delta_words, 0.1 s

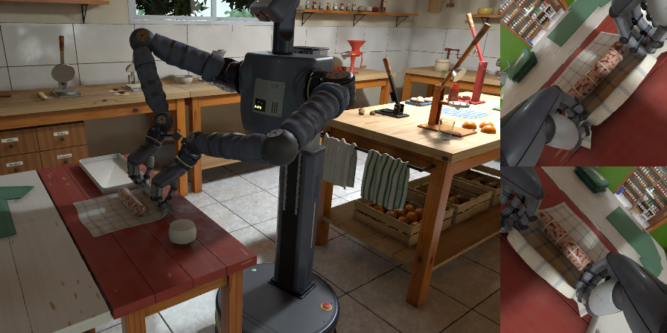R -359 543 1277, -1 100 -2, -66 -2 -75, 0, tips 16 45 121, 21 57 125, 4 54 123, -12 52 122, -28 54 110. L -257 555 1143, -2 100 0, 94 2 35, 0, tips 16 -46 120, 21 -58 124, 4 -56 124, -13 -56 122, -27 -58 109. Base. Camera 588, 1 35 94, 100 -2 0

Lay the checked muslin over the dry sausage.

R left 14 up 8 near 9t501511495i499490496m500498499r500500500l500500500 L left 20 up 18 near 14 cw 1t501491496i500509497m500502500r500501500l500501500 B500500500
